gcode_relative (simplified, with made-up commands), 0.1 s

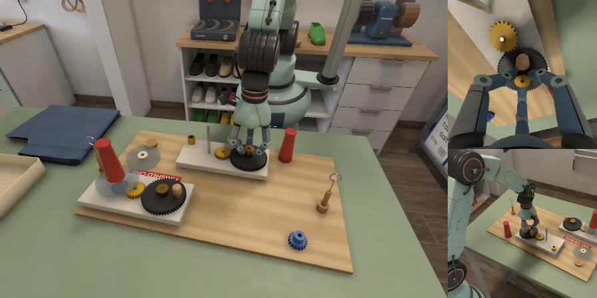R 427 3 899, 1 0 -100, -64 77 0, 22, tips 0 -19 146, 16 10 147, -17 9 147. Base. Camera 924 84 1318, -73 -22 -65, -30 95 1

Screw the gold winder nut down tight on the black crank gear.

G91 G1 X0.1 Y0.0 Z-1.5 A0.0 B0.0 C0.0 S6.1
